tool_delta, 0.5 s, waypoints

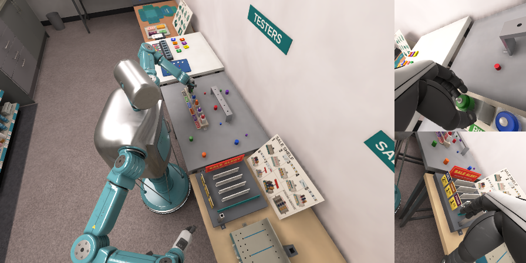R -74 926 54, 0 100 0, 54 0 84, 96, tips 15 -12 123, 21 106 124, 4 106 125. L -69 1012 1093, 0 100 0, -25 0 -97, 35, tips 15 -22 124, 24 -72 126, 6 -72 125. Base. Camera 1114, -2 83 56, 100 2 0

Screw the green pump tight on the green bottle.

R500500500500500500500 L500500500500500504488t500494500i500508499m500504501 B500500500
